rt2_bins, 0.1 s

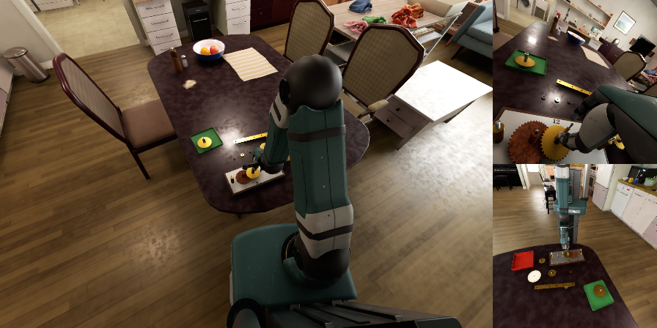R 482 96 117, 5 22 -98, 99 -11 2, 16, tips 15 25 124, 16 69 126, 6 43 74. Base. Camera 10 168 863, 54 -4 -84, -8 -100 0

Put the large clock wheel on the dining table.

0 128 128 121 128 128 128 213 128 128 128 128 128 128 128 128 128 128 128 128
